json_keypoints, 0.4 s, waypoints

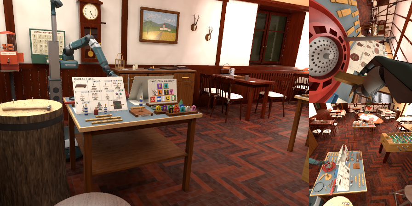R 436 -607 907, -15 -68 -71, 97 -25 4, 14, tips 13 25 125, 15 62 125, 7 45 63. Base. Camera -286 -2681 1311, 46 85 -25, 88 -47 5
{"arm": {"points": [454.6, -525.5, 992.8, 420.1, -603.1, 906.3, 452.6, -611.6, 907.6], "thumb": [13.2, 24.7, 125.0], "index": [15.3, 61.9, 125.2], "middle": [6.7, 44.8, 62.8]}, "base": [0.0, 0.0, 0.000]}

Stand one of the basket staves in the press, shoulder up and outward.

{"arm": {"points": [454.6, -525.0, 993.1, 415.9, -601.3, 906.2, 457.6, -612.2, 908.0], "thumb": [14.3, 20.1, 124.2], "index": [15.4, 71.2, 125.3], "middle": [6.7, 43.8, 67.3]}}
